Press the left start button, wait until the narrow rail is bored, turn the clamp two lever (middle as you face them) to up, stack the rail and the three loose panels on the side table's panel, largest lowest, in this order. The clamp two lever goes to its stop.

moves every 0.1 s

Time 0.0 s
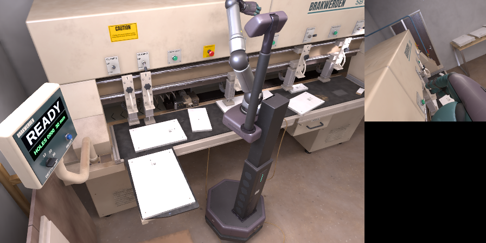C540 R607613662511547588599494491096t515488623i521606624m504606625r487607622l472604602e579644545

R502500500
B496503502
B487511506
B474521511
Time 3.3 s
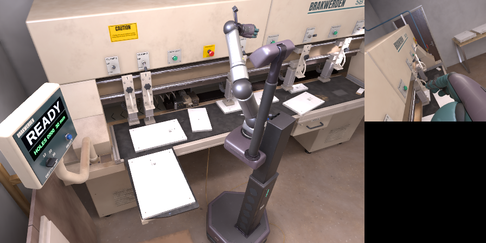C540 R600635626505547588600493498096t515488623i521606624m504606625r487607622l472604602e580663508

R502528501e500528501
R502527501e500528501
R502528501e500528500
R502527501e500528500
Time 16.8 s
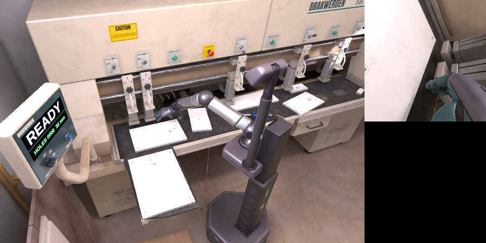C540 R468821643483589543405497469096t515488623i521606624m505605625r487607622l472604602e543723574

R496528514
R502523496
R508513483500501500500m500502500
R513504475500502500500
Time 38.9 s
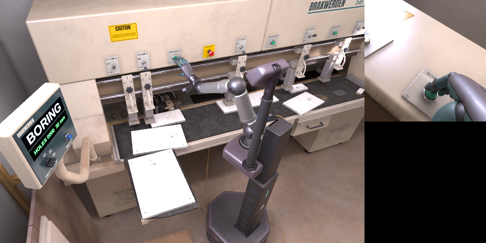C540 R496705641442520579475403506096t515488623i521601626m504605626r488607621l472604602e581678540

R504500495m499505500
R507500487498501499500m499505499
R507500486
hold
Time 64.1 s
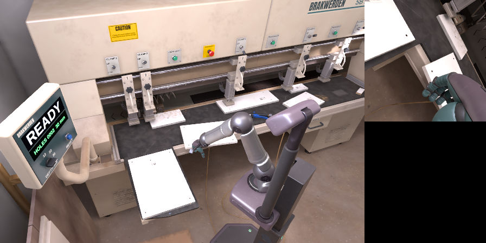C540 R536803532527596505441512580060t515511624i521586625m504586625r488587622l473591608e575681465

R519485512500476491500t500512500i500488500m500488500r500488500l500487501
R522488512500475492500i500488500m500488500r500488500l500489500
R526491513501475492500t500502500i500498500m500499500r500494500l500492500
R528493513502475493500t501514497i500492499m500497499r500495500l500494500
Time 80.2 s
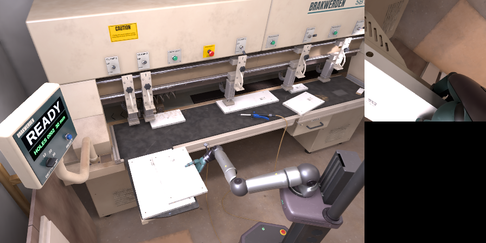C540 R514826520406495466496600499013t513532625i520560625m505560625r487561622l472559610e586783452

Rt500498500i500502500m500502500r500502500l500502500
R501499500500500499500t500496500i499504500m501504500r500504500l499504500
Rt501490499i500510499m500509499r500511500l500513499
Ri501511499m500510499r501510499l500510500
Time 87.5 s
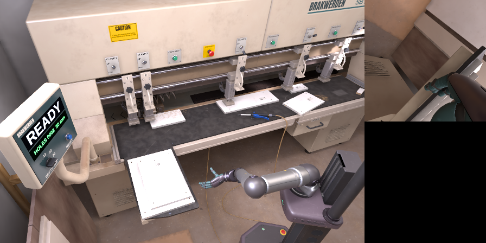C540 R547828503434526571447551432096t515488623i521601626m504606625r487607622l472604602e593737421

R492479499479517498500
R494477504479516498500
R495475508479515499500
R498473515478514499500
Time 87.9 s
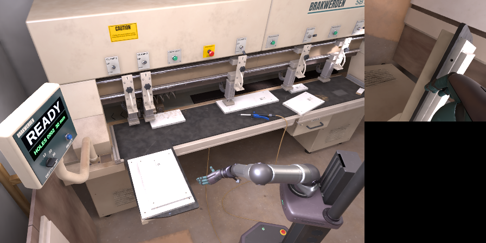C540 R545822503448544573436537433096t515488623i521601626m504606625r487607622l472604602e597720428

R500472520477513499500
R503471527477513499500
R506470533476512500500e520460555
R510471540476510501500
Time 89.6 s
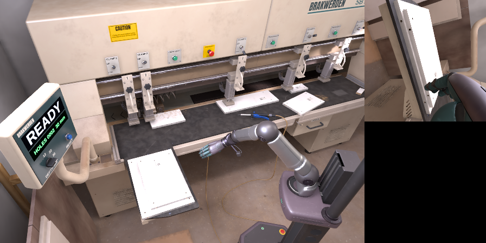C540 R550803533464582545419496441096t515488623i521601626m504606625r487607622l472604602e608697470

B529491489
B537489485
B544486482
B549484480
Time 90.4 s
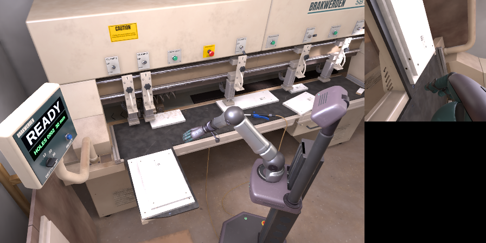C540 R522803569469582549413496451096t515488623i521601626m504606625r487607622l472604602e574697498

B566478473
B566478473
B565479473
B564480474
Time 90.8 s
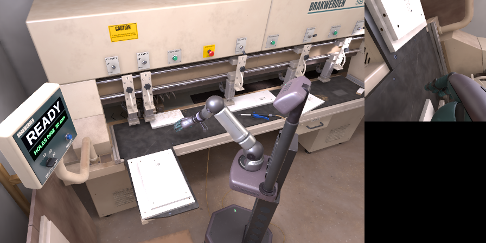C540 R507803593473582550410496457096t515488623i521601626m504606625r487607622l472604602e551697521

B561481476
B557482478
B552483479
B546485481
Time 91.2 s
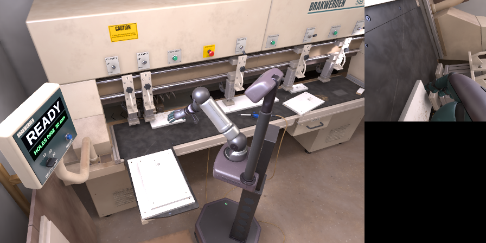C540 R493803620477582552407496464096t515488623i521601626m504606625r487607622l472604602e534697542

B539488484
B532490487
B524492490
B516495494
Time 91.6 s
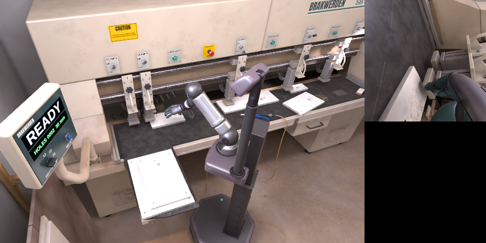C540 R488803633479582553405496468096t515488623i521601626m504606625r487607622l472604602e524696555

B508498497
hold
hold
hold
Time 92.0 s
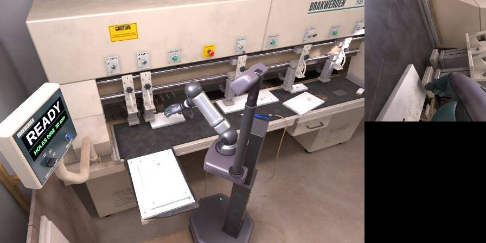C540 R487803633479582553405496468096t515488623i521601626m504606625r487607622l472604602e523696557

hold
R494506517
R488513534
R483518548
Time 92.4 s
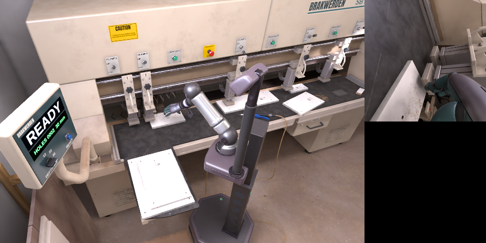C540 R485805639479582553405496468096t515488623i521601626m504606625r487607622l472604602e521699560

R481521553
R481521554
R482519551
R486514536
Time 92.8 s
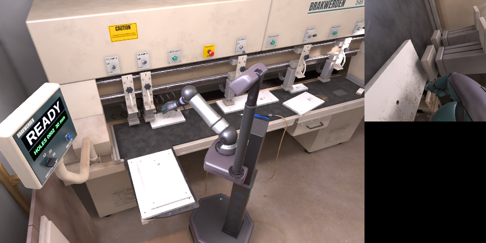C540 R478812656479582553405497468096t515488623i521601626m504606625r487607622l472604602e518712571

R492507520
hold
hold
hold
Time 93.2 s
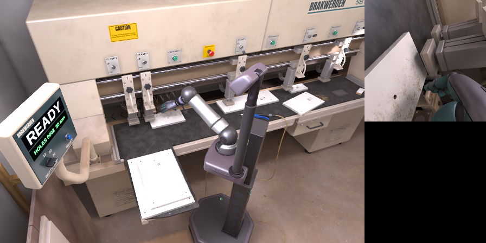C540 R476813659479582553405496468096t515488623i521601626m504606625r487607622l472604602e517716575

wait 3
R501499498
hold
R500499498
hold
hold
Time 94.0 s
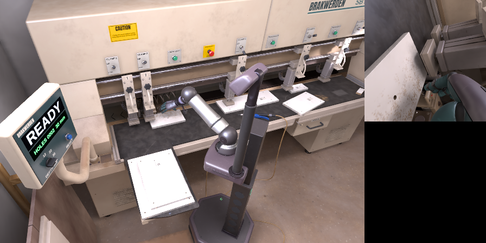C540 R476813659479582553405496468096t515488623i521601626m504606625r487607622l472604602e517716574

hold
R495505514
R488510528
R483516540
R481518544
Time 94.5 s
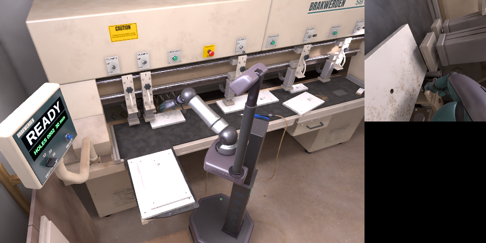C540 R473816666479582553405496468096t515488623i521601626m504606625r487607622l472604602e517722579

R482519542
R483518539
R486520534
R489521523
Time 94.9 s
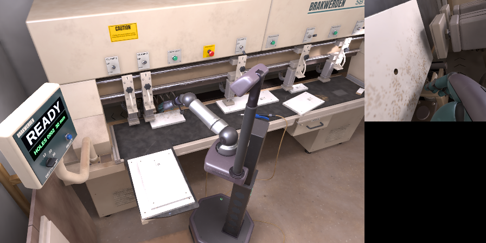C540 R468825676477579557406497467096t515488623i521601626m504606625r487607622l472604602e518736587

R494514499494496499500
R499509476495490498500
R498503464497483499500
R495500460499479499500
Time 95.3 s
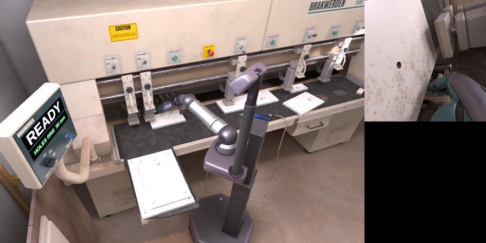C540 R466828676475581553408496462096t515488623i520601626m504606625r487607622l472604602e518739588

R496501460499477500500i501506498
R496501459500476500500r500503499
R501501459500477500500i502507498
R503500459500477500500i502505498
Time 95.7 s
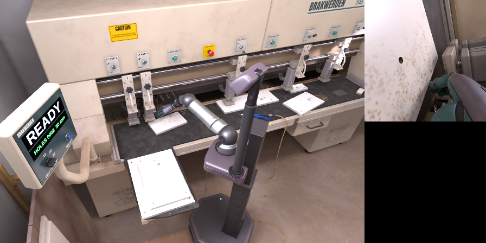C540 R465828663463582544420496441096t515488623i520605625m504606625r487607622l472604602e517737587

R507499459500478499500
R509499460500479500500
R514499460500480500500i502501500
R518499460499481500500i502500500
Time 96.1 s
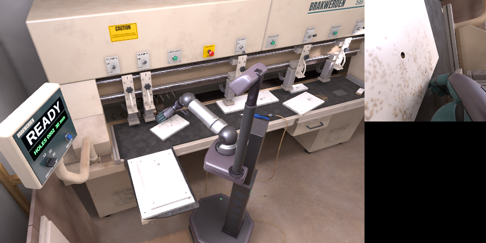C540 R467829648453582533438496422096t515488623i521609623m504606625r487607622l472604602e516734585

R521499461499482500500i502499501
R523499462500483499500i501498501
R525500463500483500500i501498501
R527499464500484500500
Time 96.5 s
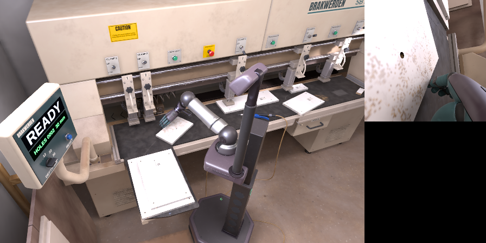C540 R474828636448582524454496411096t515488623i521607624m504606625r487607622l472604602e516730582

R530500466500484500500i501498501
R531500467500484500500
R533500469500484499500
R534500470500484499500
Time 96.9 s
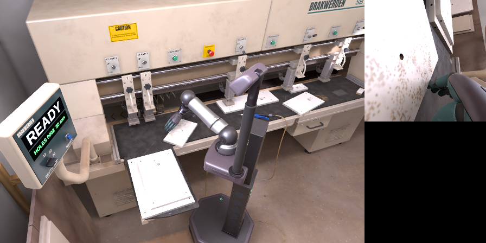C540 R483828625444582514470496405096t515488623i521606624m504606625r487607622l472604602e516727581

R535500472500484499500
R536500473500484500500
R537500475500484500500
R538500476500485500500
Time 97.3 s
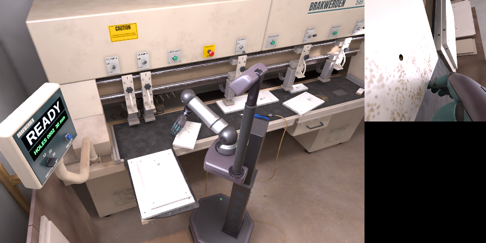C540 R495828617443582504487496401096t515488623i521606624m504606625r487607622l472604602e516725580

R537500479500485500500
R535500481500486500500
R531500485500487500500
R527500487500488500500
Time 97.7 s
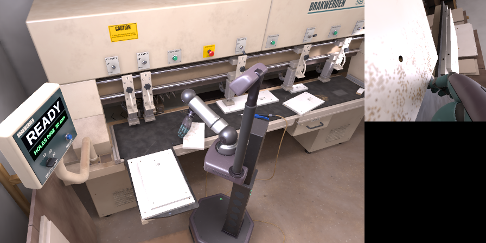C540 R506828610443582495502496400096t515488623i521606624m504606625r487607622l472604602e517724580

R518500492
R511500495
hold
hold
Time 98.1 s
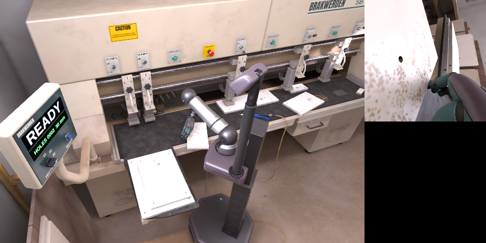C540 R510828608443582491509496401096t515488623i521605624m504606625r487607622l472604602e517724580

Ri501501500
hold
R499499499
R494497499
R488492499
R488478499e496488487
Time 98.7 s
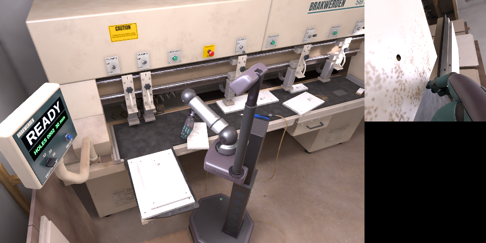C540 R510828608443582491509496401096t515488623i522605624m504606625r487607622l472604602e517723580

R491463498i500501500
R495452498i499501500
R497450498
R498463499
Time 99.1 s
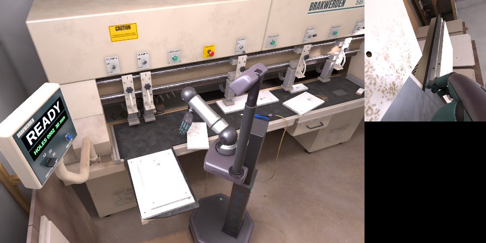C540 R506817608443582492509496401096t515488623i521606624m504606625r487607622l472604602e517715574

R499479499
hold
R501497500
hold
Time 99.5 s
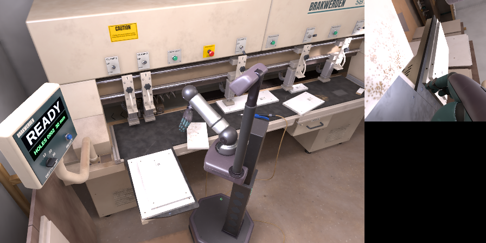C540 R506810608443582491509496401096t515488623i521604625m504606625r487607622l472604602e518712572

hold
hold
B498498499
B495495498
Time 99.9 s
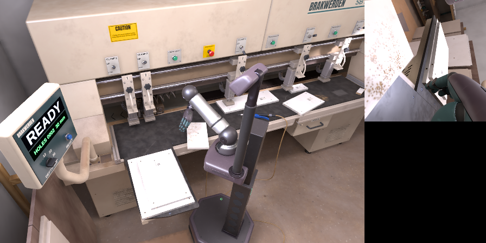C540 R506810608443582491509496401096t515488623i521604625m504606625r487607622l472604602e519712572

B491490497
B487486496
B483482495
B480479494
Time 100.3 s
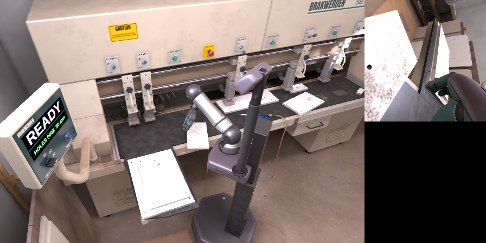C540 R514810611443582492508496400096t515488623i521604625m504606625r487607622l472604602e526712576

B476475492
B473471491
B470468490
B467465489
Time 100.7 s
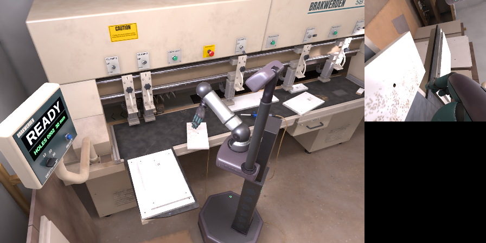C540 R530810617443582493506496400096t515488623i521604625m504606625r487607622l472604602e543712583

B464462488
B462459488
B459457487
B457455486
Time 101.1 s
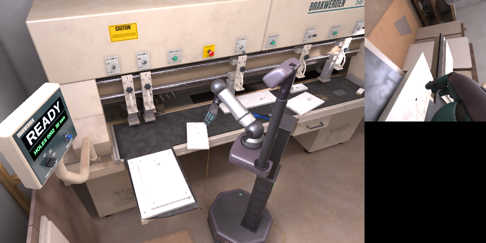C540 R558810628443582496502496400096t515488623i521604625m504606625r487607622l472604602e568712592

B455453485
B453450484
B451448484
B450447484
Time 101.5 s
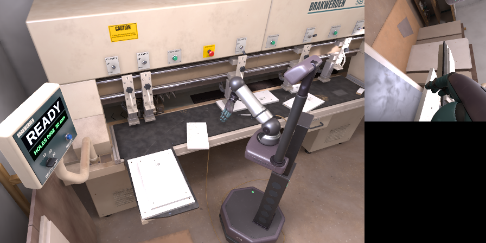C540 R591810639443582498497496400096t515488623i521604625m504606625r487607622l472604602e599712602

B449447483
B448446483
B448445483
B448445483
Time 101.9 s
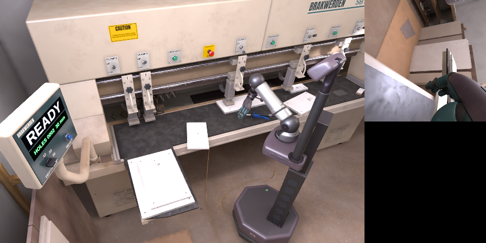C540 R627810649442582501492496400096t515488623i521604625m504606625r487607622l472604602e633712612

B448446482
B448446483
B449446483
B450447484
